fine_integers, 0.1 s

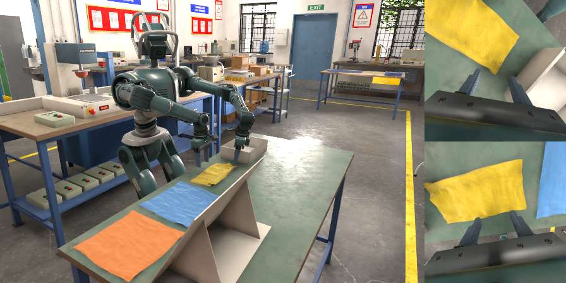R 420 -131 70, 7 0 -100, 6 -100 0, 63. L 518 24 67, -21 0 -98, -40 91 9, 62. Base. Camera 1121 -1183 621, -49 80 -33, 85 53 1
42043,-13060,7004,-31371,-875,-1074,6293,51785,2363,6702,6220,-28723,-690,6193,0,0,0

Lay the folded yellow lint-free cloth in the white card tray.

41363,-11435,6903,-31349,-590,-1241,6693,51721,2425,6804,3783,-29133,-380,6593,1,-5,-1
